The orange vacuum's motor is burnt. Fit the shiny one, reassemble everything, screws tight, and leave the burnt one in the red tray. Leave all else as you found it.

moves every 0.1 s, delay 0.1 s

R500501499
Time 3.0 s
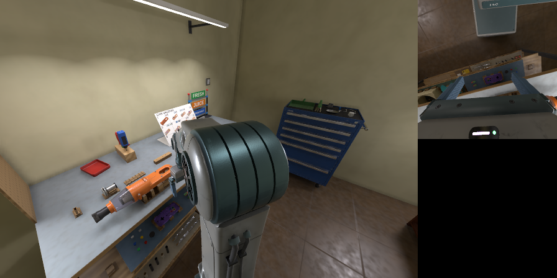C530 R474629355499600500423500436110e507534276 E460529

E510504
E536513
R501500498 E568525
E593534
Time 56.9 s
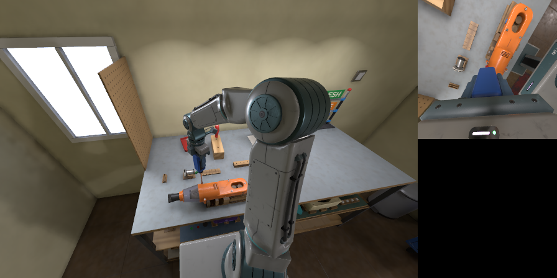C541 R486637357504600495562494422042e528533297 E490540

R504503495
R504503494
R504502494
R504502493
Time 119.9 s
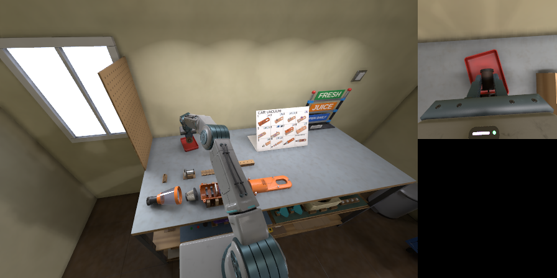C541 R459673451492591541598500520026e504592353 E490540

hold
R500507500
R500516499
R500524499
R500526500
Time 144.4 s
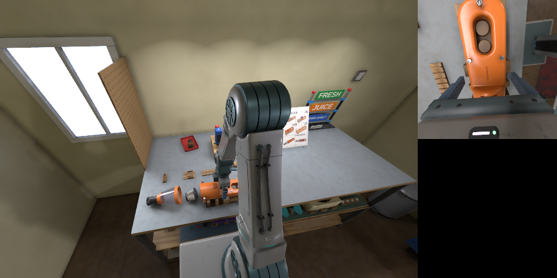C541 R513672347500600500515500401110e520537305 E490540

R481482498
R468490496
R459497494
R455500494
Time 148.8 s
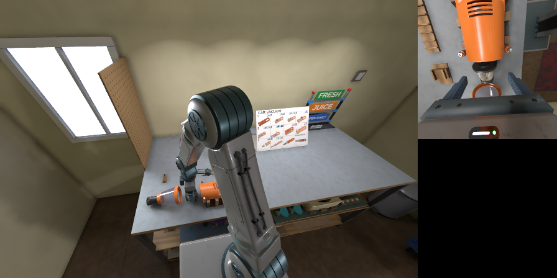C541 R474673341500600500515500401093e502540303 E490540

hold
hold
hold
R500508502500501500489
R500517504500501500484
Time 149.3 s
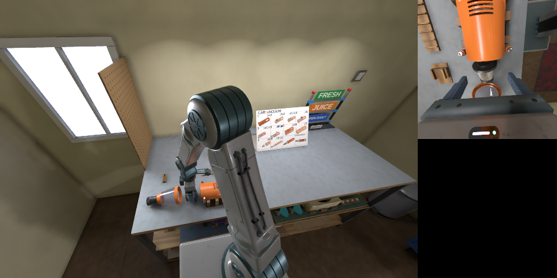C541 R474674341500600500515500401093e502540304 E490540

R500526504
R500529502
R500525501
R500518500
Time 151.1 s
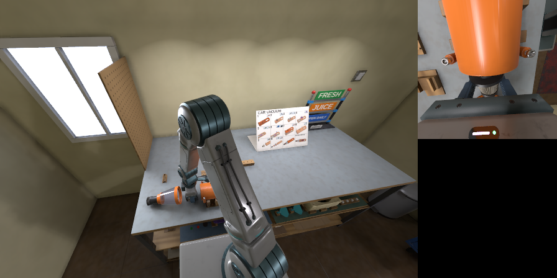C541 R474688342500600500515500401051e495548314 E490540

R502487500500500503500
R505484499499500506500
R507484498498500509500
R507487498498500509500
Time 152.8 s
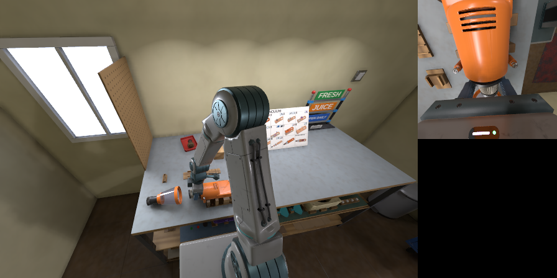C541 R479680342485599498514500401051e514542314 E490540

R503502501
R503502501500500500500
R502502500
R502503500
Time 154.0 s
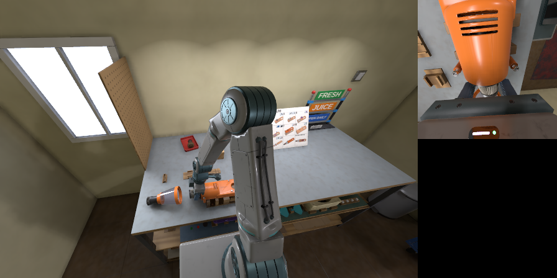C541 R479680342478598496515500401051e521543318 E490540

R501502500499501503500
R501502500
R501502500500500501500
hold
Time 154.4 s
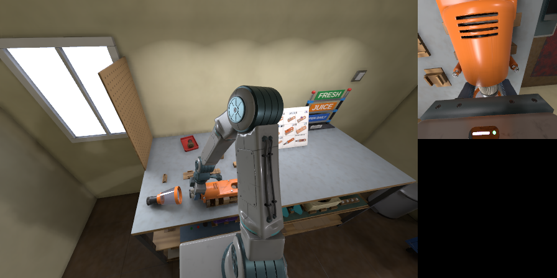C541 R479680342475597496515500401051e523544319 E490540

hold
R502502501
R503502501
R504502501
hold
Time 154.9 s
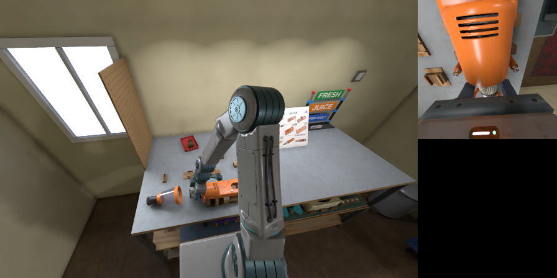C541 R479680342475597496515500401051e524544319 E490540

R501502500
R499502500
R497502500
hold
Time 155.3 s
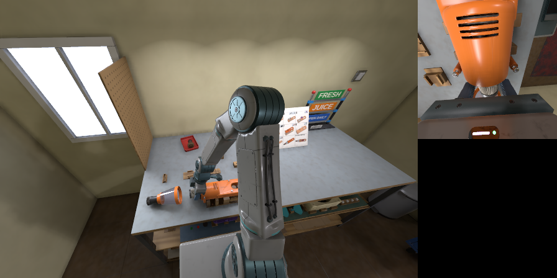C541 R479680342475597496515500401051e523544319 E490540

R499501500
hold
hold
R499499500500500497500
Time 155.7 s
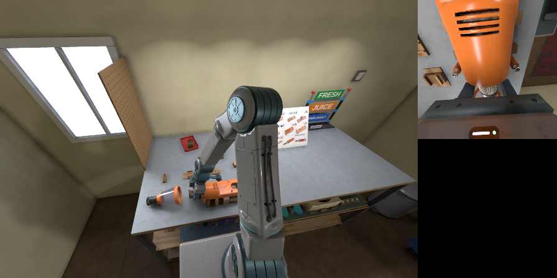C541 R478680342475597496515500401051e523544319 E490540

R498498500501500494500
R497498500501500493500
R498498500501500494500
R500498500501500496500
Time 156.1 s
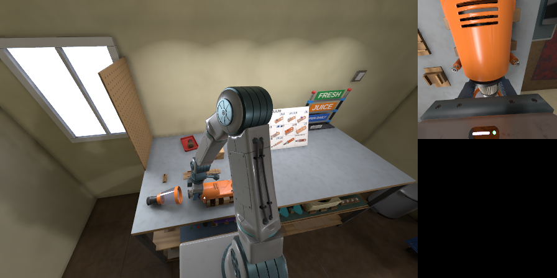C541 R477680342484599497515500401051e515543315 E490540

hold
hold
hold
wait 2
R503499500
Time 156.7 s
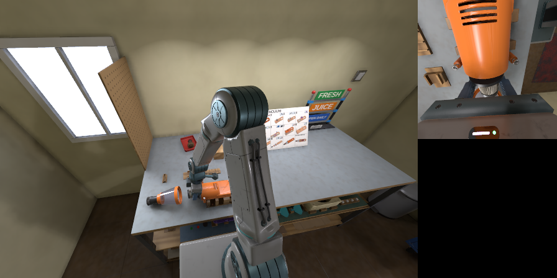C541 R477679341485599498515500401051e513542314 E490540

R505498501
R504498501
R503499500
R503501500
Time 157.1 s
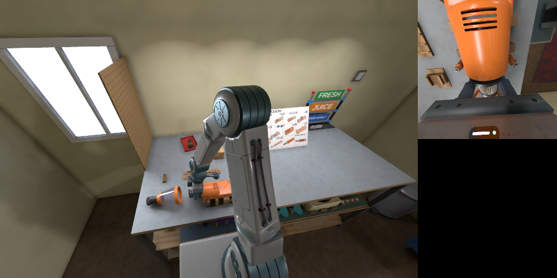C541 R479679342485599498515500401051e515542313 E490540

hold
R503502501
R503503501
R503503501
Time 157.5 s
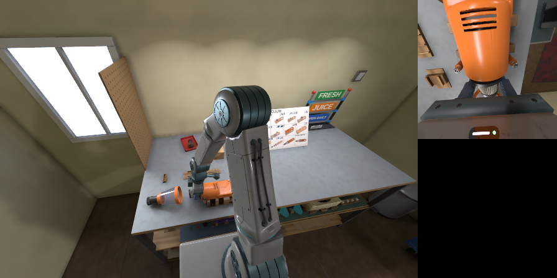C541 R479680342485599498515500401051e515542314 E490540

R503503500
R502502500
R502502500
R502501501500500500500
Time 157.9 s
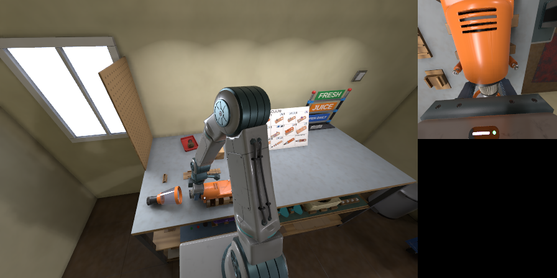C541 R479680342484599498515500401051e515543315 E490540

R503501501500500501500
R502501501499500503500
R502500501499500504500
R501500501499500504500
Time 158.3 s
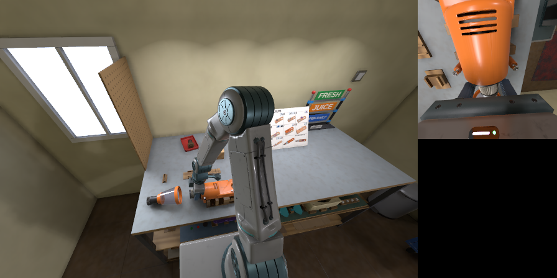C541 R479680342479598497514500401051e519543317 E490540

R501500501500499504500
R501500501500499503500
R502500501500500502500
R502500501
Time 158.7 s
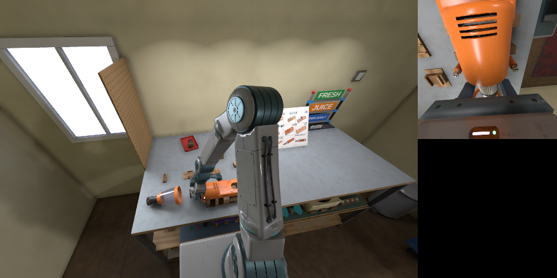C541 R479680342476597497514500401051e523544318 E490540

hold
R501500501500499500500
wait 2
R503500501
R504500501
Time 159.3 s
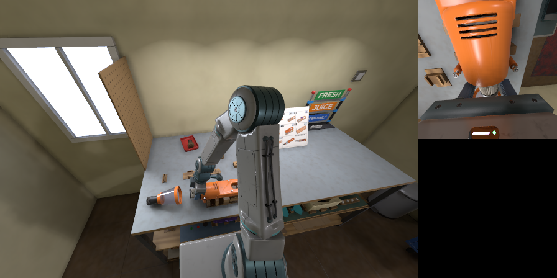C541 R479680342475597496514500401051e524544318 E490540

R505500501
R504500501
R502500501
R499500500
R498500500
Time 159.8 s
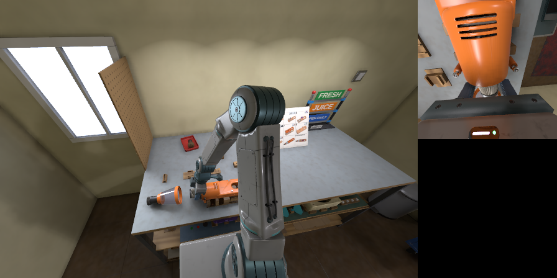C541 R479680342475597496514500401051e523544318 E490540

hold
R499500500
hold
hold
hold
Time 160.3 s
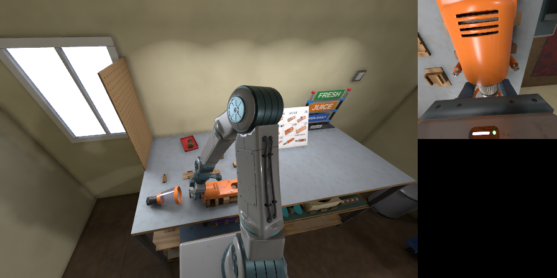C541 R479680342476597496515500401051e523544318 E490540

R499500500500500497500
R498500500501500495500
R497499500501500494500
R499499500501500494500
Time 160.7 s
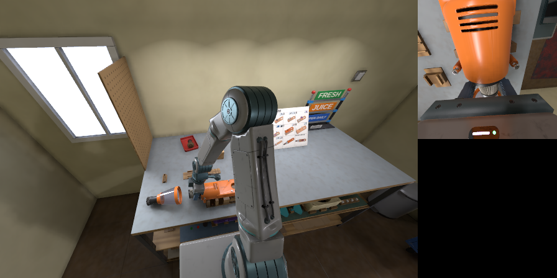C541 R478680342481598497515500401051e517543316 E490540

R500499500501500496500
hold
hold
hold
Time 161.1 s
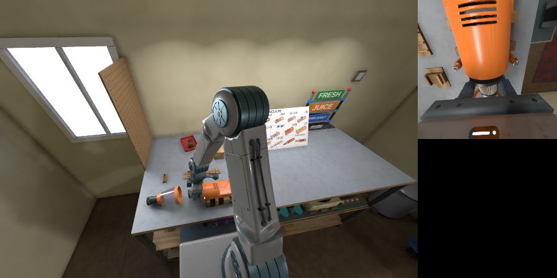C541 R478680342485599498515500401051e514542314 E490540

R500500500
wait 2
R501501500
R502502500
R503502500
R503501501
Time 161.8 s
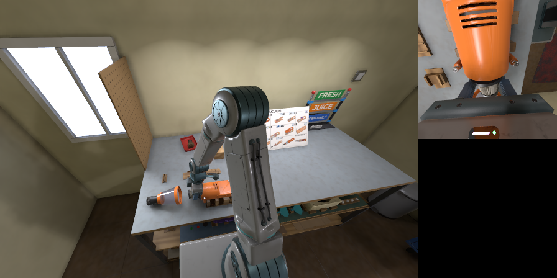C541 R478680342485599498515500401051e514543315 E490540

R503501501
R503501500
R503501501
R503502501
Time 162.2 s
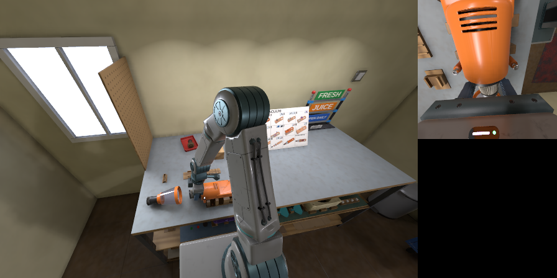C541 R479680342484599498515500401051e515543315 E490540

R503503501
R503504501
R503505501
R503506501
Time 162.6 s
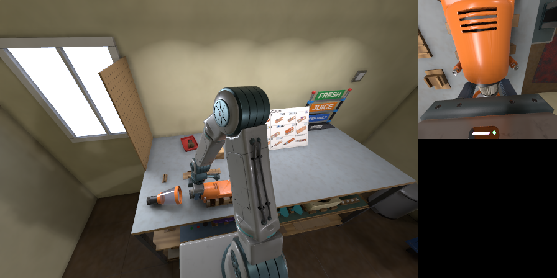C540 R479681342485599498515500401051e515543316 E490540

hold
R503506501499501501500
R503506501499501503500
R502506500499500504500
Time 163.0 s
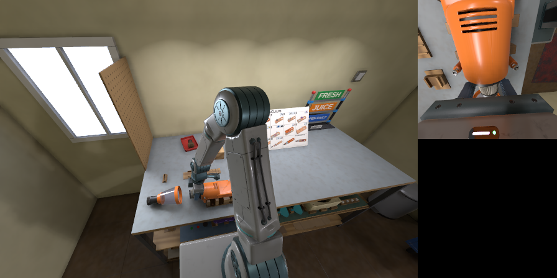C540 R479680342483599497515500401051e516543316 E490540

R502505500499500505500
R502505500499500505500
R501505500499501504500
R501504500499501503500
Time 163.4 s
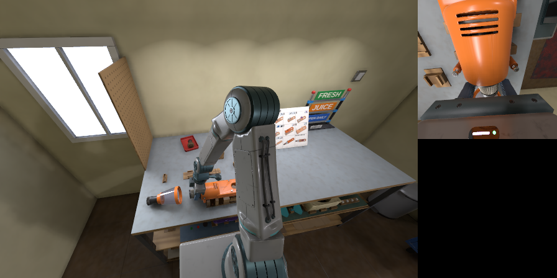C540 R479680342477597496515500401051e522544318 E490540

hold
hold
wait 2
R503504500
R504504501
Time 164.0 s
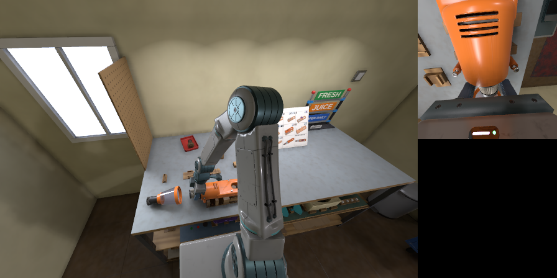C541 R479680342476597496515500401051e523544319 E490540

hold
hold
R502504500
R499504500
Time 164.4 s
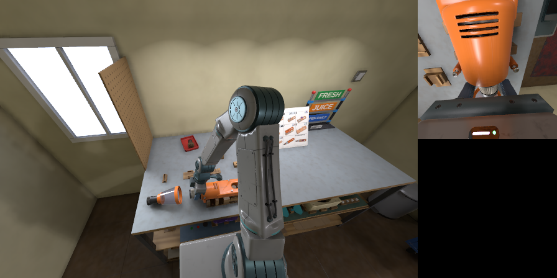C541 R479680342475597496515500401051e524544319 E490540

R498504499
hold
R499504500
R499503500
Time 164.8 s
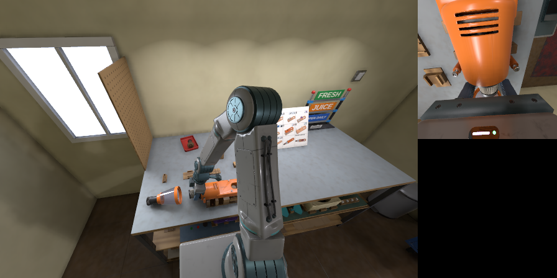C541 R478680342476597496515500401051e522544319 E490540

hold
R499503499500500501500
hold
hold
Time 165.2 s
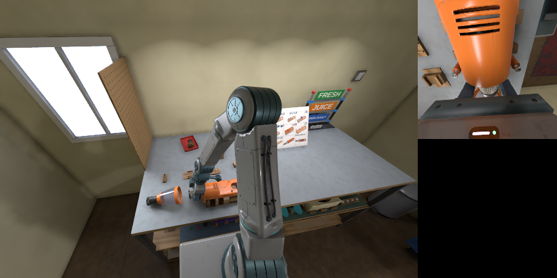C541 R478681341475597496515500401051e523545319 E490540

R500499500500500497500
R499497500501500494500
R498496501501500493500
R498496501501500494500
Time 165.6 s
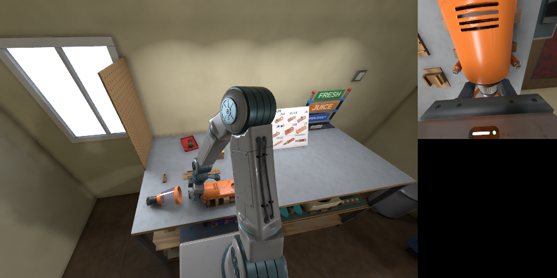C541 R478680342482598497515500401051e517543316 E490540

hold
hold
hold
hold
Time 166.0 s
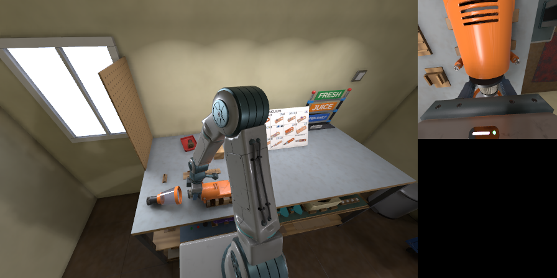C541 R477680342485599497515500401051e514542314 E490540

R500500499
hold
hold
hold
R501499500500503500500
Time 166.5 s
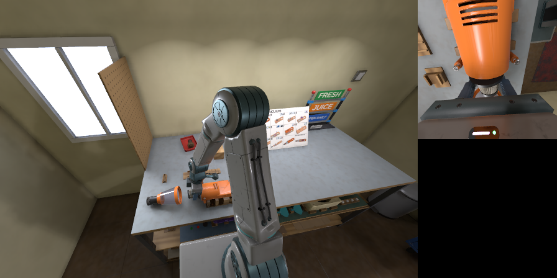C541 R477680341485599497515500401051e514542314 E490540

R502498499501505501500
hold
hold
hold
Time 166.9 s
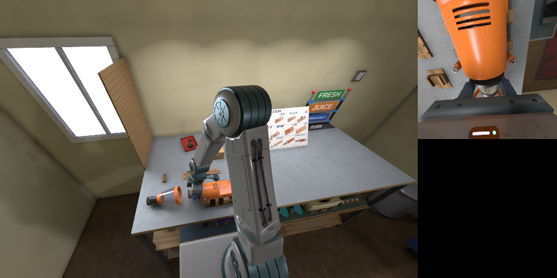C541 R478679341484599499511501401051e515542313 E490540

hold
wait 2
R502500500
R503500501
R503500501
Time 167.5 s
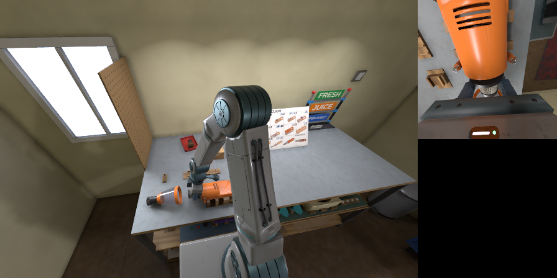C541 R478679341484599499510501401051e515542314 E490540

R503500500
R503501500
hold
R502502500
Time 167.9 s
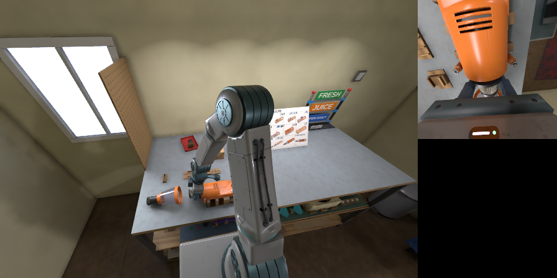C541 R479679342483599499511501401051e516542314 E490540

R502503500
R503503500
R502503500
R502502500
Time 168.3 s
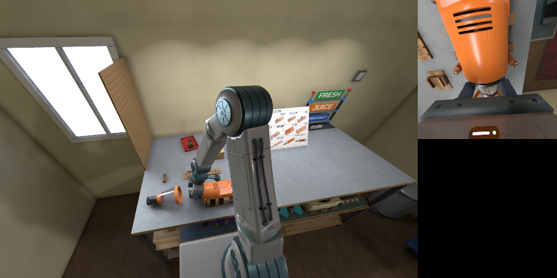C541 R479680341483599499511501401051e516542315 E490540

R502501500500501500500
R502501500499501501500
R502501500499500502500
R502501500499500503500
